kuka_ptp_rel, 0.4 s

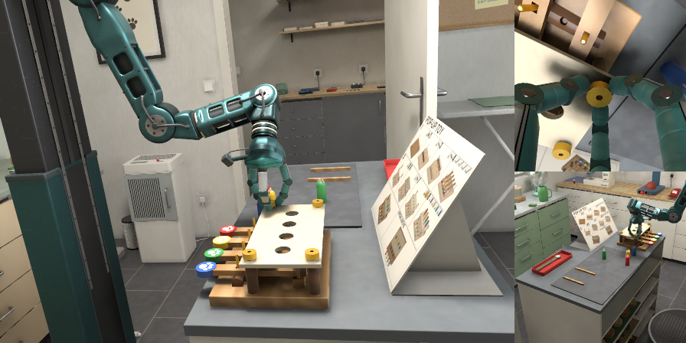R joints -8 12 91 -41 -107 -91, 444 -20 111, 0 1 -100, 4 100 1, 24, tips 0 -21 152, 17 10 152, -17 10 153. Torso joints 827. Base. Camera 612 -959 466, -19 94 -28, 98 17 -10

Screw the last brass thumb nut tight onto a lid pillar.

PTP_REL {A1 3.30, A2 -8.42, A3 10.77, A4 13.60, A5 26.26, A6 -40.61}
GRIP(28.6)
SET_thumb({thumb_x 0.0, thumb_y -1.1, thumb_z 0.1})
SET_index({index_x 1.8, index_y 0.8, index_z 0.4})
SET_middle({middle_x -1.4, middle_y 0.9, middle_z 0.4})
